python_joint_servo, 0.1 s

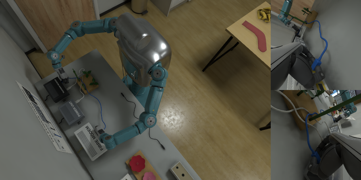R joints 78 46 -70 73 108 -61 -90, 614 -234 839, 36 6 -93, -13 99 1, 4, tips 19 33 107, 19 59 108, 7 45 62. L joints 68 39 -44 61 97 -78 -95, 620 266 836, 31 -9 -95, 13 99 -5, 3, tips 21 -34 106, 18 -60 109, 7 -44 63. Torso joints 227. Base. Camera 595 538 2182, -27 -27 -93, -79 61 6
right.servo_j([1.363, 0.795, -1.217, 1.272, 1.886, -1.066, -1.563])
right.gripper.move(0.004)
right.move_thumb(0.019, 0.033, 0.107)
right.move_index(0.019, 0.059, 0.108)
right.move_middle(0.007, 0.045, 0.062)
left.servo_j([1.190, 0.674, -0.773, 1.072, 1.685, -1.366, -1.660])
left.gripper.move(0.003)
left.move_thumb(0.021, -0.034, 0.106)
left.move_index(0.018, -0.060, 0.109)
left.move_middle(0.007, -0.044, 0.063)
torso.move(0.227)
base.move(0.000, 0.000, 0.000)

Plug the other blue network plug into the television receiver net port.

right.servo_j([1.366, 0.795, -1.224, 1.278, 1.867, -1.048, -1.536])
right.gripper.move(0.000)
right.move_thumb(0.021, 0.053, 0.094)
right.move_index(0.023, 0.039, 0.095)
left.servo_j([1.200, 0.664, -0.777, 1.047, 1.676, -1.364, -1.653])
left.gripper.move(0.000)
left.move_thumb(0.021, -0.055, 0.092)
left.move_index(0.023, -0.037, 0.092)
